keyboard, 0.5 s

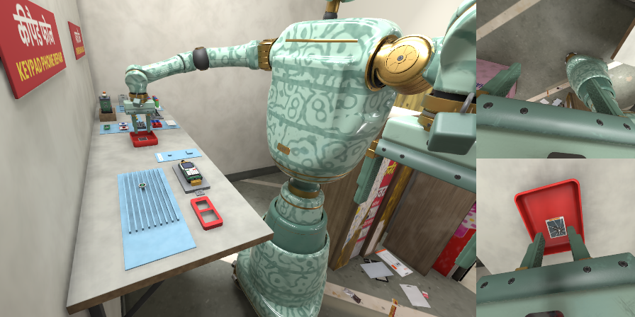R -380 326 897, -1 100 1, -86 0 -51, 39. L 228 176 220, 0 100 0, -51 0 86, 110. Base. Camera 373, 3 43 90, 100 -8 0

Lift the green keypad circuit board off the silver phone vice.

R> d61 r27 s68 z9
